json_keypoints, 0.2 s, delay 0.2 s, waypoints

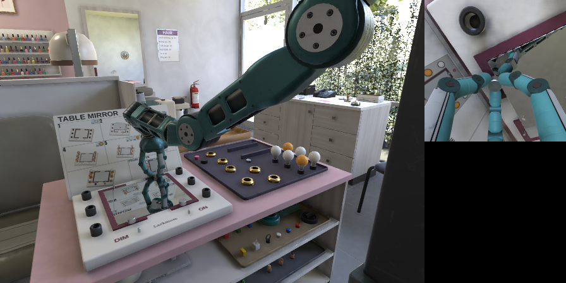R 631 131 50, 0 0 -100, -60 80 0, 16, tips 0 -16 152, 13 7 152, -16 9 152. Base. Camera -177 359 427, 82 -48 -30, -51 -86 -2
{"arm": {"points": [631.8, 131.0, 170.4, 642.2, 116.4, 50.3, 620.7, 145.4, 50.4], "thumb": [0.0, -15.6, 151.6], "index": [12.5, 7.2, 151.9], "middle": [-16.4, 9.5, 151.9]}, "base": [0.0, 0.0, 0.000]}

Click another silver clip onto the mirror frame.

{"arm": {"points": [631.7, 131.8, 164.3, 637.9, 122.3, 44.4, 625.2, 139.8, 44.3], "thumb": [0.0, -4.3, 146.2], "index": [-2.4, 0.3, 143.9], "middle": [0.6, -0.5, 142.9]}}
